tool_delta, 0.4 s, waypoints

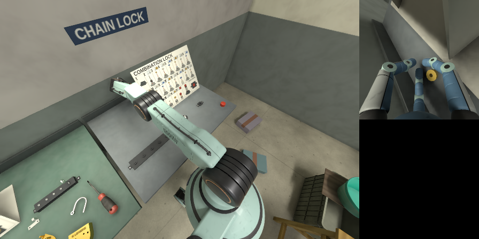R -245 641 722, 47 66 58, -40 75 -53, 16, tips 0 -16 147, 14 8 146, -14 8 146. Base. Camera 672, 0 82 58, 100 0 0

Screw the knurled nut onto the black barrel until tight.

R499516499493499501499t500500500i500500500m500500500
